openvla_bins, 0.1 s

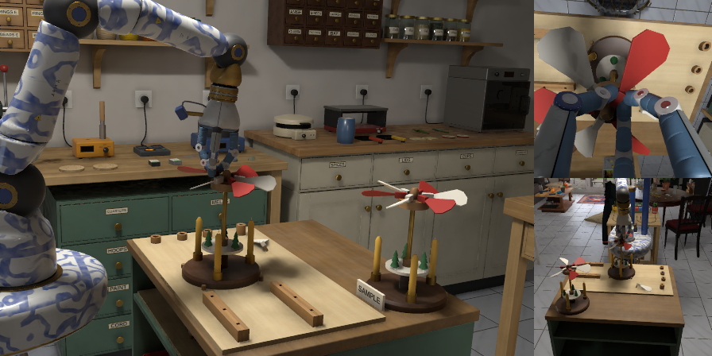R -116 -19 1299, -16 97 20, 0 -20 98, 5, tips 0 -15 146, 3 6 145, -7 6 144. Base. Camera 519, 4 -97 -22

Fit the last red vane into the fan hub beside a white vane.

128 130 129 128 130 128 0 128 128 128 128 128 128 128 128 128 128 128 128
